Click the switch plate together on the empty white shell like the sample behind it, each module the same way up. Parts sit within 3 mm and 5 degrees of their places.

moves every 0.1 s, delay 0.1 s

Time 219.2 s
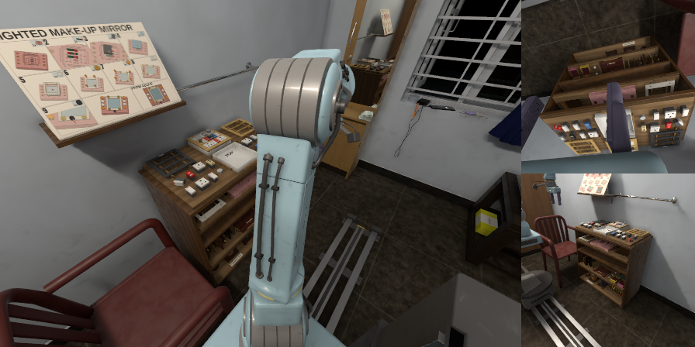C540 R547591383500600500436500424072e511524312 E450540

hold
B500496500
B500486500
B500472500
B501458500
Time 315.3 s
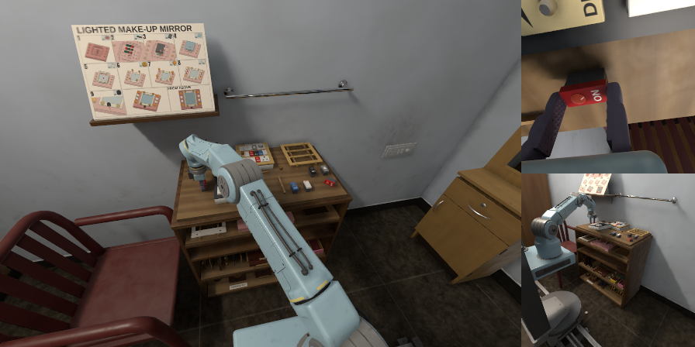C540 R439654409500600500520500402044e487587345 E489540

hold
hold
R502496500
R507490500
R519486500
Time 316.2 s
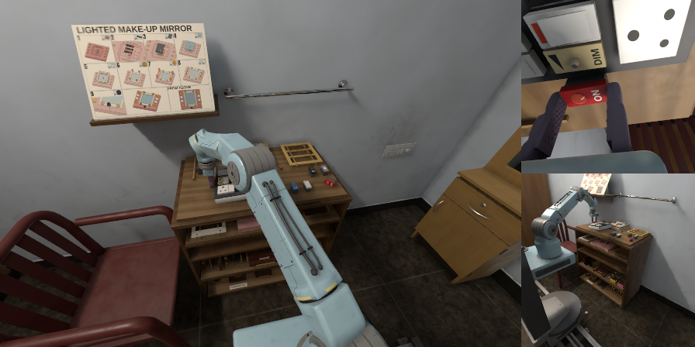C540 R454647408500600500520500402044e500570344 E489540

R548484499
R548485499500499500500e527474491
R548486499
R549489498
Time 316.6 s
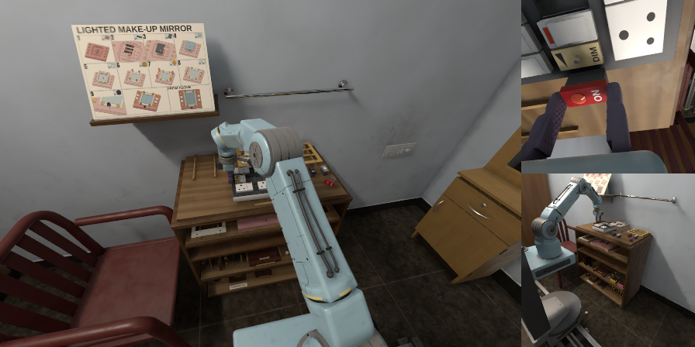C540 R474640408499600500521500402044e513558340 E489540

R549493499
R545499499
R540503499500500499500
R528504500
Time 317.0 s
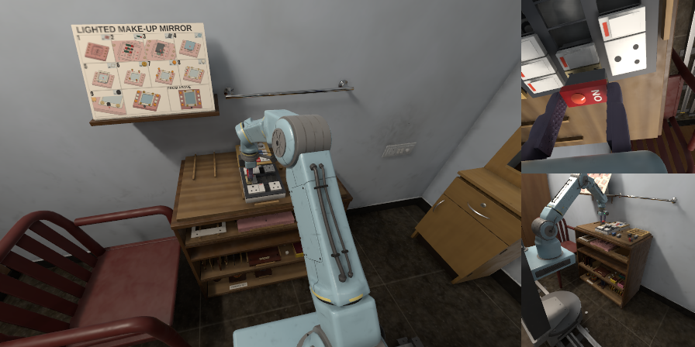C540 R495638407499600500520500402044e524552338 E489540

R515504500
R506503500
hold
R500500500
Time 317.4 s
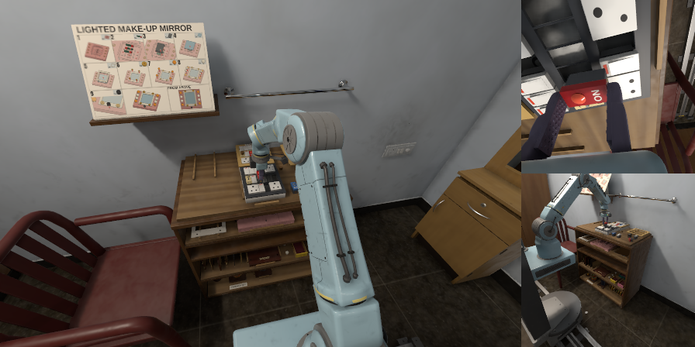C540 R501639407500600500521500402044e526551338 E489540

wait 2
R499498503
R499497506
R498499508503500500500
R498501508505500500500
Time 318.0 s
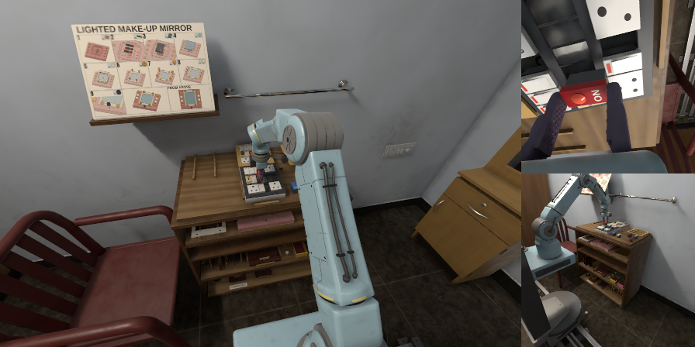C540 R501639408500600501521501402044e525552339 E489540

R499501506505500500500
R499502504504500500500
hold
hold
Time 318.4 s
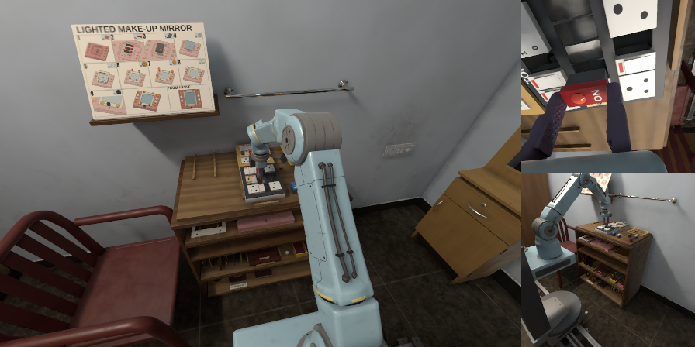C540 R500639411500600507521507402044e525552338 E489540

hold
R501506501
R501512501
R501516502
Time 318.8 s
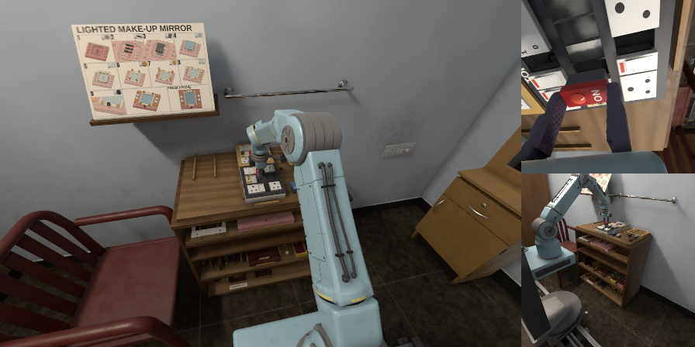C540 R500641411500600507521507402044e525553339 E489540

R500516501
R500511501
hold
hold
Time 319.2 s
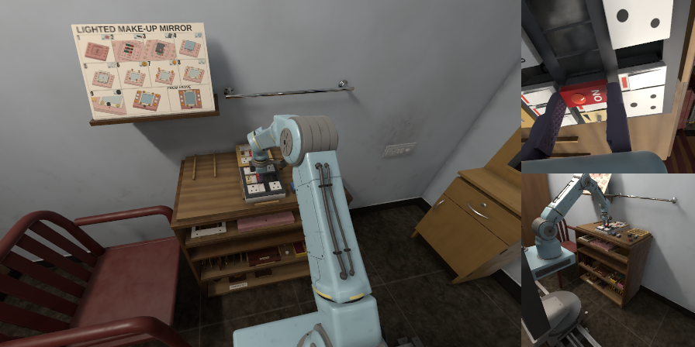C540 R500646411500600507521507402044e525555341 E489540

R500500498
R501501495500500499500
R501501493
R501501494499500500500
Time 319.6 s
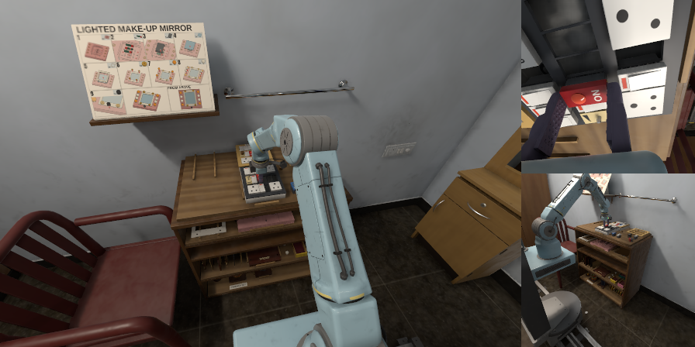C540 R501647410501600507521507402044e524554340 E489540

R501501495498500500500
R501501496497500500500
R501502497496500499500
R501502499496500499500
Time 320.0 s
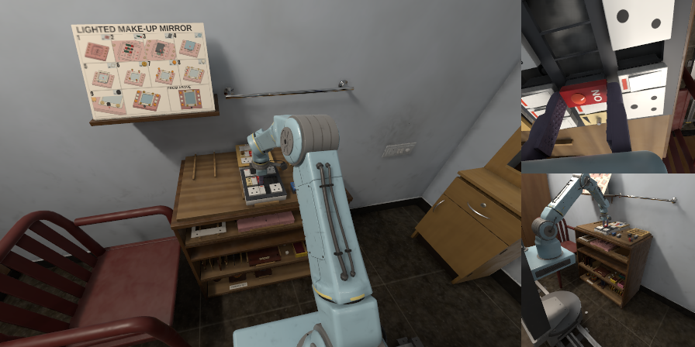C540 R501647408501600504521504402044e525554340 E489540

R500502500497500499500
R500500501
R500500501499500500500
hold
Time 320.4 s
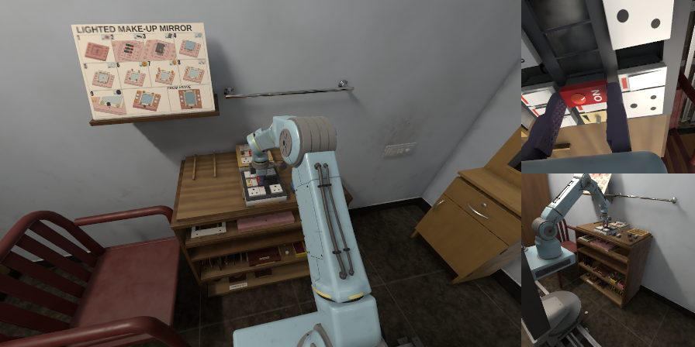C540 R501647408502600500521500402044e524556342 E489540

hold
R500502500
R500504500500500500510
R500504500500500500504
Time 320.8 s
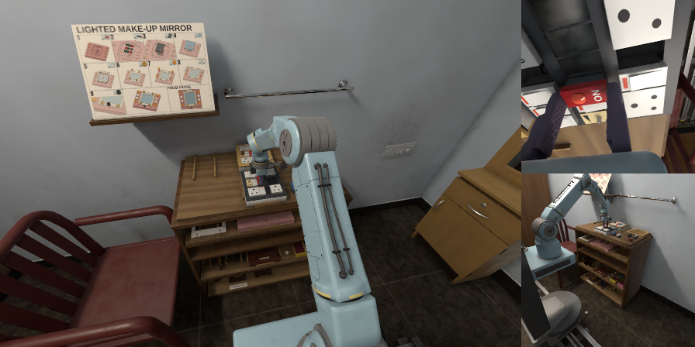C540 R501648408502600500521500402044e524556342 E489540

R500500500
R500495500
R500491500
R499493501
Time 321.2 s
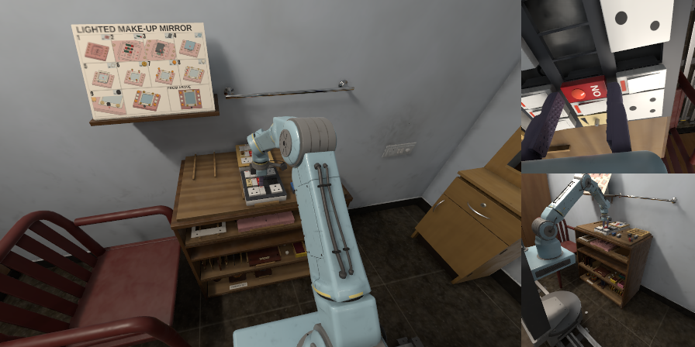C540 R501647408502600500521500402048e525555341 E489540

R499498503500500500460
R499501506500500501460
R499501507500500501460
R499502505500500501500
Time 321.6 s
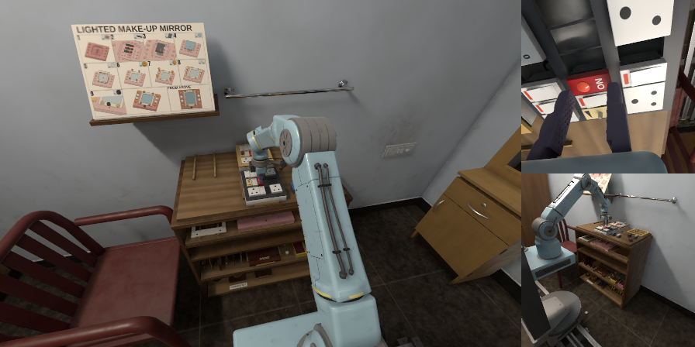C540 R501646410501600500521500402022e525557343 E489540

R499505503
R500510501
R500513500
R500514500
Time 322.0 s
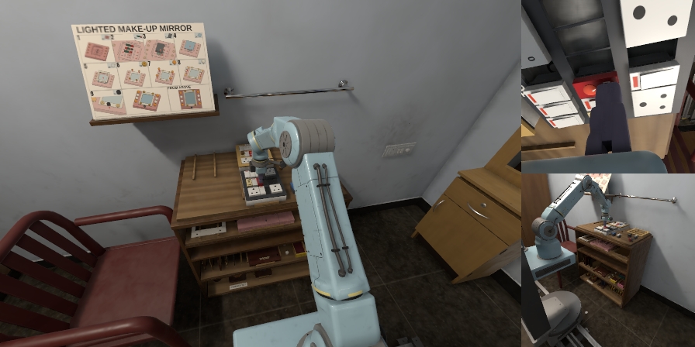C540 R500649411500600500521500402000e525558344 E489540

R500518500
R500518500
hold
hold
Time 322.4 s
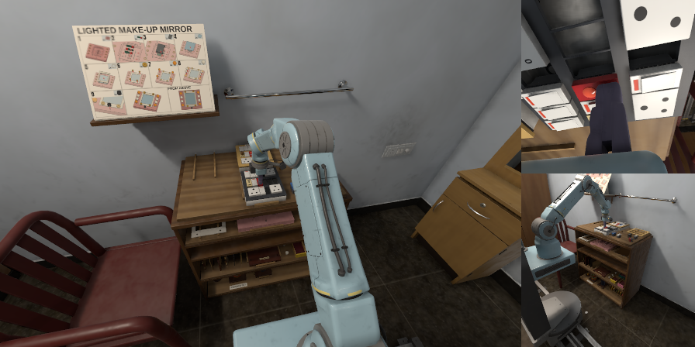C540 R500649412500600501521501402000e524559345 E489540

R500509500
R500499500
R501492500
R505486501
R520487506
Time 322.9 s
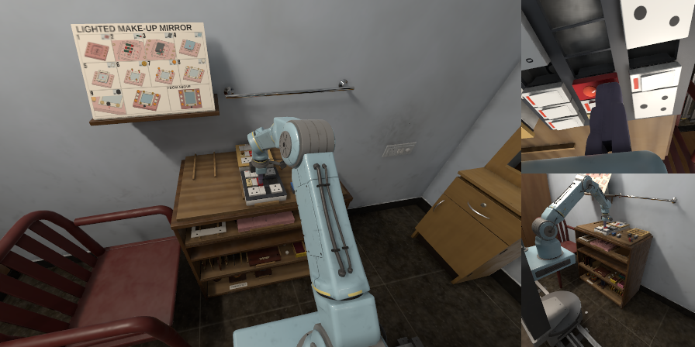C540 R501647411500600500521500402000e525557343 E489540

R536492512500500500540
R547496515500500500540
R550499516500500500540
R551501516500500500540
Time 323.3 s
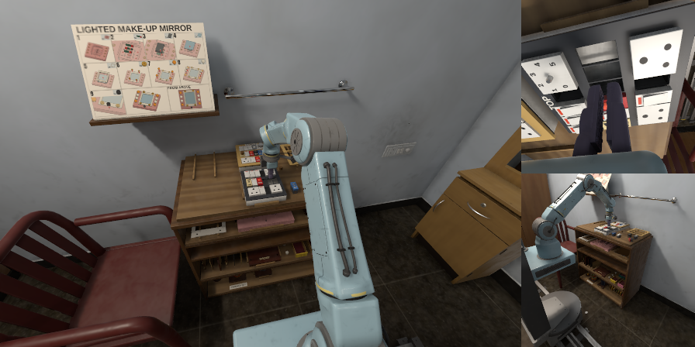C540 R517644416500600500521500402018e535558345 E489540

R551502516500500500528
R551503516
R552504517
R552504517
